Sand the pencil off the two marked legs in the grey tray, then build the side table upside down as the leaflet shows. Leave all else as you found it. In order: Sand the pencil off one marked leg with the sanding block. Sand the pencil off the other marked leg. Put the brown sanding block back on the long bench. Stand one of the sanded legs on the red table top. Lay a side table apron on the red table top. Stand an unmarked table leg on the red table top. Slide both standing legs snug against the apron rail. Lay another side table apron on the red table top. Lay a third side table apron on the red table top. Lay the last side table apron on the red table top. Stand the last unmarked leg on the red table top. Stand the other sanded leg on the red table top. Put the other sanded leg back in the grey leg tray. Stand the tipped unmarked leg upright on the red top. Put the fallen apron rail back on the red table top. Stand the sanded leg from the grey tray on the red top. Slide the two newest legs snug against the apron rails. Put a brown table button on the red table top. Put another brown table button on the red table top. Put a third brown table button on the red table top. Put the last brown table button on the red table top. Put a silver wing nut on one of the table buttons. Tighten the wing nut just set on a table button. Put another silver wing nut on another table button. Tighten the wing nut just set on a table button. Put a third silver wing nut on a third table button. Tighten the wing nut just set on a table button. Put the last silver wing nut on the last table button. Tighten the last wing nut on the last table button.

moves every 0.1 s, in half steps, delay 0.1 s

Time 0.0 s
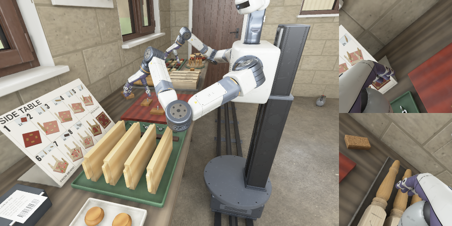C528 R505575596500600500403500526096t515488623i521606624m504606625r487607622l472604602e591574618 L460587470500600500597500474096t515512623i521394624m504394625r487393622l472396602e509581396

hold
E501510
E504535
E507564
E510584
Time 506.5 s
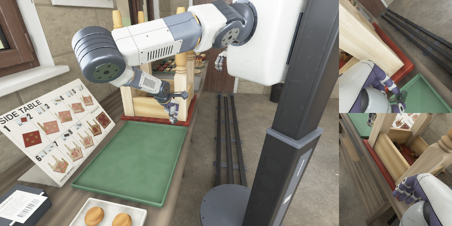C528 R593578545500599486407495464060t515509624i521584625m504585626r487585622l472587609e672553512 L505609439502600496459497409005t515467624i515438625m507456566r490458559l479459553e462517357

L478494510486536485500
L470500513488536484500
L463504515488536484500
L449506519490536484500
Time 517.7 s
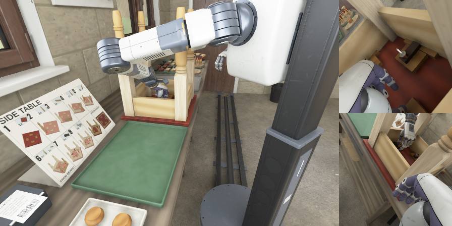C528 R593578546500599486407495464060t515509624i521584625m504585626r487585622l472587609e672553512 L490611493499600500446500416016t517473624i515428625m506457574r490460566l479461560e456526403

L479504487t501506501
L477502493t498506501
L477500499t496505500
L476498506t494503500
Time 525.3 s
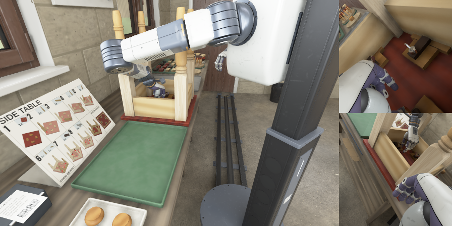C528 R593578546500599486407495464060t515509624i521584625m504585626r487585622l472587609e672552512 L486612499499600500446500416019t513477624i515428625m506457574r490460566l479461560e458528408

L512502492
L512500489t504499500
L511500488t505499500
L509502487t505500500
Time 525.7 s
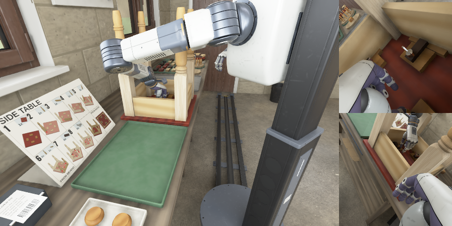C528 R593578546500599486407495464060t515509624i521584625m504585626r487585622l472587609e672552512 L488612498499600500446500416017t513475624i515428625m506457574r490460566l479461560e457527408

L508504485t505502501e497492495
L504504483t504503501
L502504483t503504501
L499502483t503505501
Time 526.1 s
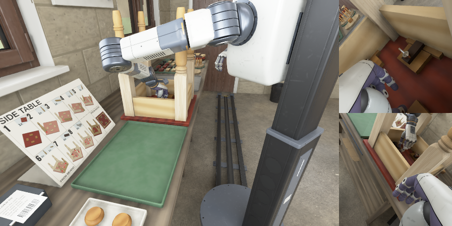C528 R593578546500599486407495464060t515509624i521584625m504585626r487585622l472587609e672553512 L490612496499600500446500416016t516473624i515428625m506457574r490460566l479461560e457526407

L497502482t502506501
L495502482t501507501
L493504483
L493504486t499506500
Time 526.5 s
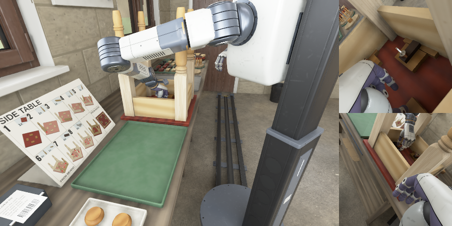C528 R593578546500599486407495464060t515509624i521584625m504585626r487585622l472587609e672553512 L490612494499600500447500416018t518475625i515428625m506457574r490460566l479461560e456526405

L491502489t499506500
L488500489t498505500
L487500491
L487500494t497503500
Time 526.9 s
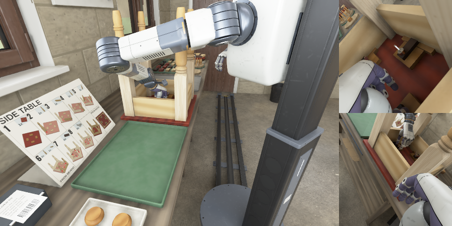C528 R593578546500599486407495464060t515509624i521584625m504585626r487585622l472587609e672553512 L488612491499600500447499415021t518479625i515428625m506457574r490460566l479461560e456526402

L487500497
L487500499t496501500
L486500501
L485500502t496500500
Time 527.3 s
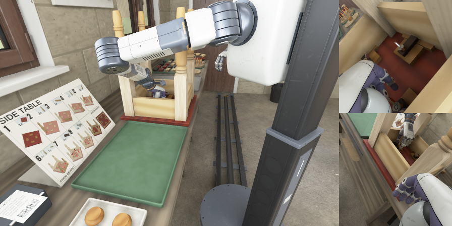C528 R593578545500599486407495464060t515509624i521584625m504585626r487585622l472587609e672553512 L486613490500600500447499415023t517480625i515428625m506457574r490460566l479461560e456526401

L486500504
L488502505t497499500
L489502506t497499500
L488502508
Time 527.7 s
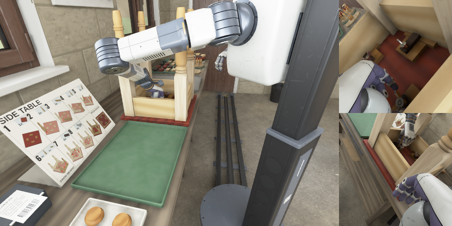C528 R593578545500599486407495464060t515509624i521584625m504585626r487585622l472587609e672553512 L483613491500600500447500415022t515479625i515428625m506457574r490460566l479461560e456526401

L491500511
L492500512t497499499
L494500513
L495500514
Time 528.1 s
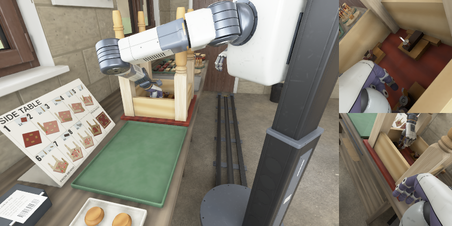C528 R593578545500599486407495464060t515509624i521584625m504585626r487585622l472587609e672553512 L482613492500600500447499415022t515479625i515428625m506457574r490460566l479461560e456527402

L498500514
L498500514t497498500
L501500514
L504500514t498497500
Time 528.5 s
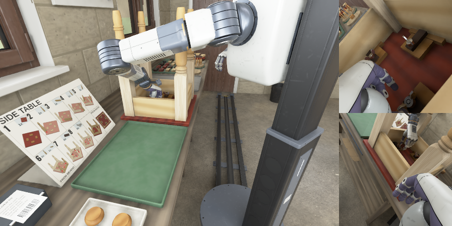C528 R593578545500599486407495464060t515509624i521584625m504585626r487585622l472587609e672553512 L481613495500600500447499415022t514480624i515428625m506457574r490460566l479461560e457527404

L505500512t499496500
L505500512
L508500512t500495499
L509500511
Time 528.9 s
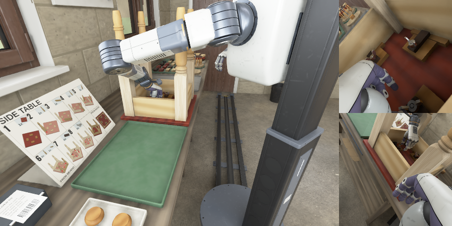C528 R593578545500599486407495464060t515509624i521584625m504585626r487585622l472587609e672553512 L482613497499600500447499415022t513480625i515428625m506457574r490460566l479461560e457528406

L512500508t501495499
L513500506t501495499
L514500505t502495499e501496511
L514500505e499492510
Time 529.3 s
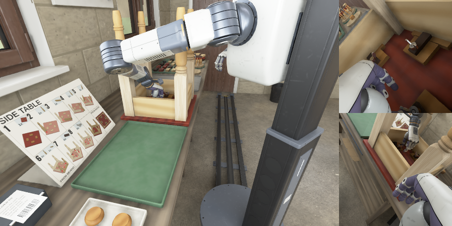C528 R593578545500599486407495464060t515509624i521584625m504585626r487585622l472587609e672553512 L483613499499600500447500415021t513479624i515428625m506457574r490460566l479461560e458528408

L514500502
L517500499t503496500
L514500496
L514500493
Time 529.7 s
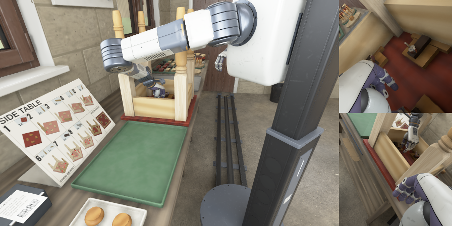C528 R593578546500599486407495464060t515509624i521584625m504585626r487585622l472587609e672553512 L486613499499600500447500415020t513477624i515428625m506457574r490460566l479461560e457527409

L512500492t504497500
L514500491t504498500
L511500491t505499500
L507502492
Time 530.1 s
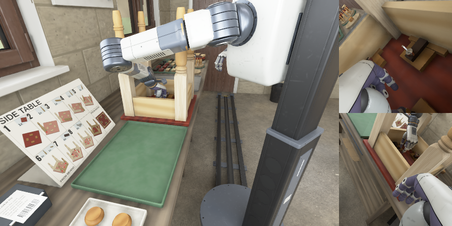C528 R593578546500599486407495464060t515509624i521584625m504585626r487585622l472587609e672553512 L488613498499600500446500416018t513475624i515428625m506457574r490460566l479461560e457527409

hold
Lt504502501
L501502496t504503501
Lt504504501
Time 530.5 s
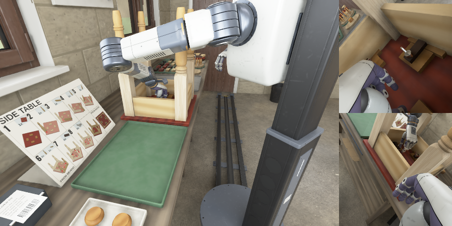C528 R593578546500599486407495464060t515509624i521584625m504585626r487585622l472587609e672553512 L489612498499600500446500416016t515474624i515428625m506457574r490460566l479461560e457527408

hold
L502504491t503504500
L505504488t502504500
L506504484t502504500
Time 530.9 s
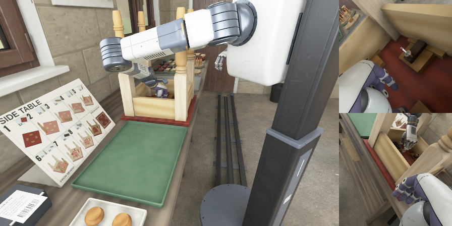C528 R593578546500599486407495464060t515509624i521584625m504585626r487585622l472587609e672553512 L489612498499600500446500416018t516476624i515428625m506457574r490460566l479461560e457526408

L504502483t502504501
L500502482
L497504482t502505501
L497504482t501505500
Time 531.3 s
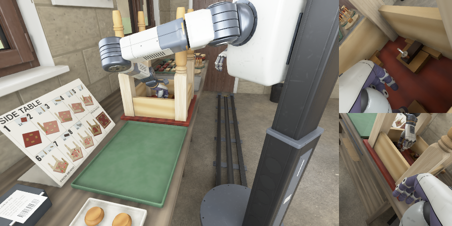C528 R593578546500599486407495464060t515509624i521584625m504585626r487585622l472587609e672553512 L490612496499600500446500416019t516476624i515428625m506457574r490460566l479461560e457526407

L495504482
L492504482t501506500
L490504484t500507501
L488504484t500508501
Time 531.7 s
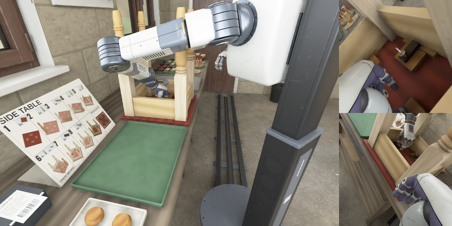C528 R593578546500599486407495464060t515509624i521584625m504585626r487585622l472587609e672553512 L490612493500600500446500416017t517475624i515428625m506457574r490460566l479461560e456526404

L486504485t499510501
L483506486
L482506487t498512502
L479506487t497514502
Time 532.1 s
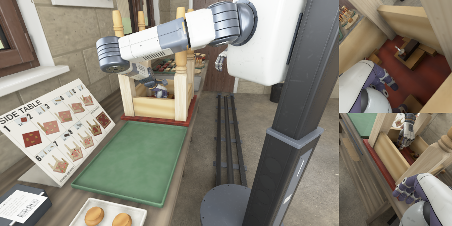C528 R593578546500599486407495464060t515509624i521584625m504585626r487585622l472587609e672553512 L488612492500600500446500416015t517473623i515428625m506457574r490460566l479461560e456526403

L502500501500500500500t496516502
Lt495518502
L503502500t495518501
Lt496513500
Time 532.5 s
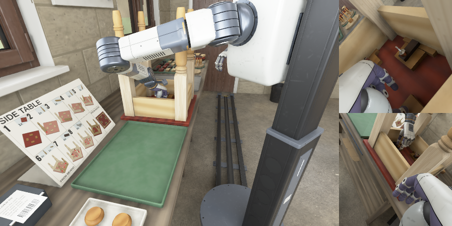C528 R593578546500599486407495464060t515509624i521584625m504585626r487585622l472587609e672553512 L489612493500600500446500416020t517478625i515428625m506457574r490460566l479461560e456526403

Lt495512500
hold
L489502491
L484502488
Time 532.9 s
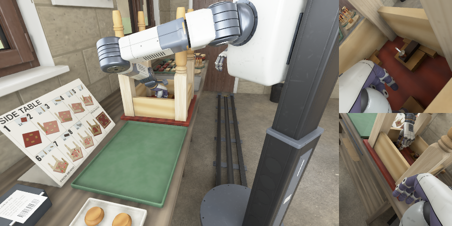C528 R593578546500599486407495464060t515509624i521584625m504585626r487585622l472587609e672553512 L489612493500600501446501416022t516479625i515428625m506457574r490460566l479461560e456526403

L479504484t495511500
L478504483
L478504483
L481504486
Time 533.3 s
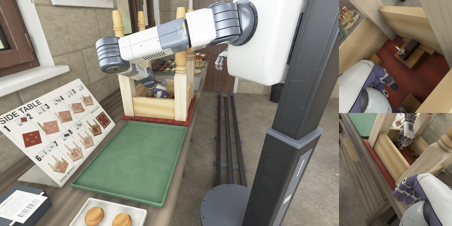C528 R593578546500599486407495464060t515509624i521584625m504585626r487585622l472587609e672553512 L488612491500600501446501416016t517474624i515428625m506457574r490460566l479461560e456526402

Lt493518501
Lt492520501
L484504491t492521501
Lt491523500
Lt491524500
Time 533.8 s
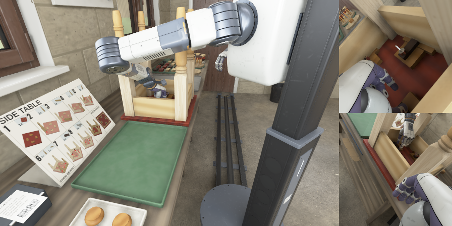C528 R593578546500599486407495464060t515509624i521584625m504585626r487585622l472587609e672553512 L488611491500600501446501416015t517472624i515428625m506457574r490460566l479461560e456526401

Lt490525500
Lt490525500
L484500491500500503500t490533498i500494500
L484480500502500507500t489537497i500492500
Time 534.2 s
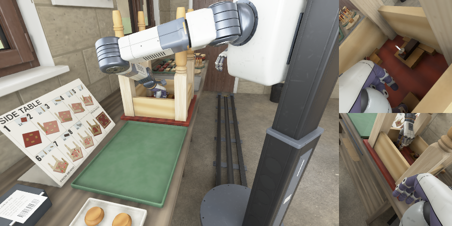C528 R593578546500599486407495464060t515509624i521584625m504585626r487585622l472587609e672553512 L488611491501600501446501416016t517473624i515428625m506457574r490460566l479461560e456526401

L486454507505500512500t489538496
L484422510505500515500t488531496i500497500
L497404503t501496501e490450484
L501400477499498502500t506483503
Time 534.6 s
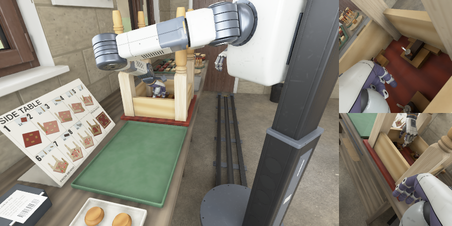C528 R593578545500599486407495463060t515509624i521584625m504585626r487585622l472587609e672553512 L486604492494600503447500415055t507509621i515421625m506457574r490460566l479461560e455522399

L498408448495498496500t507481503
L476434424488498495500t505485501
L455462421486498495500
L453494441487486497500
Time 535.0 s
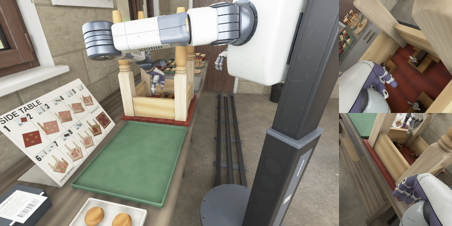C528 R593578546500599486407495464060t515509624i521584625m504585626r487585622l472587609e672553512 L484586484494600501448498415037t514490624i515421625m506457574r490460566l479461560e454513389

L463514454491476498500
L469514438498472499500
L470500410504476498500
L470488389507482498500
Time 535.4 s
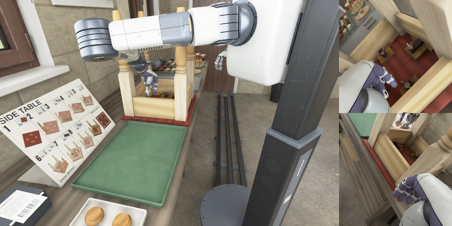C528 R593578546500599486407495464060t515509624i521584625m504585626r487585622l472587609e672553512 L477586473497600495459494409032t515486624i515421625m506457574r490460566l479461560e455512377

L474484384505486497500
L477482390504488498500
L479482399504490498500
L485486420501494498500
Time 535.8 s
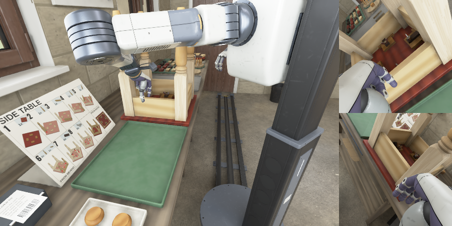C528 R593578545500599486407495464060t515509624i521584625m504585626r487585622l472587609e672553512 L471584451499600499469498405032t515486624i515421625m506457574r490460566l479461560e464508353

L489492443501496498500e536492444
L495496472
L498500490
L498500499
